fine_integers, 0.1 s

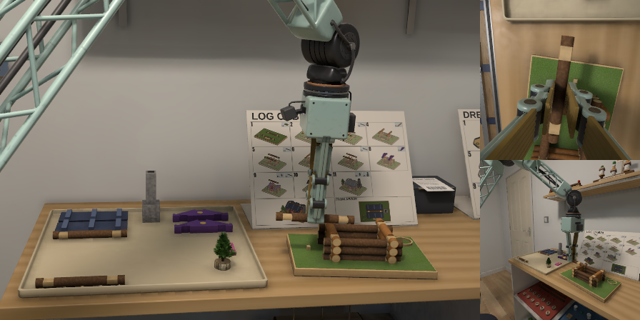R 498 -651 939, 0 2 -100, 99 -15 0, 17. Base. Camera -664 -278 1355, 95 -17 -25, -17 -98 3
49836,-65139,93927,-23723,-20322,-237,1699,0,0,0

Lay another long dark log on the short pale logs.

48247,-70793,93727,-23953,-20325,-79,1031,0,-14,0
